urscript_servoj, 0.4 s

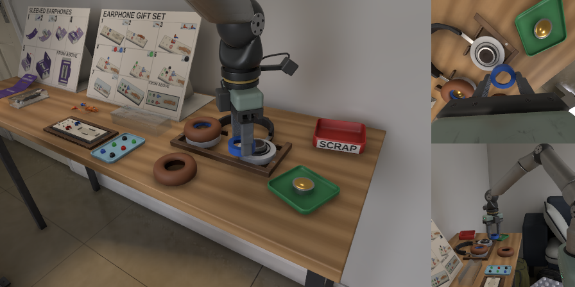R joints 67 52 38 92 -39 50 -148, 467 -373 70, 0 0 -100, -71 -70 0, 55. Torso joints 499. Camera 29 -608 374, 70 48 -53, 53 -84 -6
servoj([1.1715, 0.9029, 0.6695, 1.6140, -0.6878, 0.8691, -2.5769])
rq_move(128)
set_torso([0.499])

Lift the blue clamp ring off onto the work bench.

servoj([1.2687, 0.8409, 0.6345, 1.8234, -0.7221, 0.7292, -2.5393])
rq_move(151)
